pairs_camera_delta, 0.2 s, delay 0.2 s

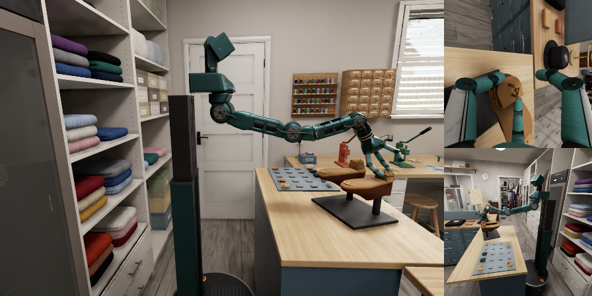R 692 89 943, 33 84 -42, -55 -19 -81, 63, tips 0 -35 152, 38 22 152, -35 20 153. Base. Camera 1433, -2 -98 -21

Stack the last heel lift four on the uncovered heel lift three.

position x=+0 y=+6 z=+1 grip=-15 thumb thumb_x=+0 thumb_y=+5 thumb_z=-1 index index_x=+0 index_y=+0 index_z=+0 middle middle_x=+8 middle_y=-5 middle_z=-2
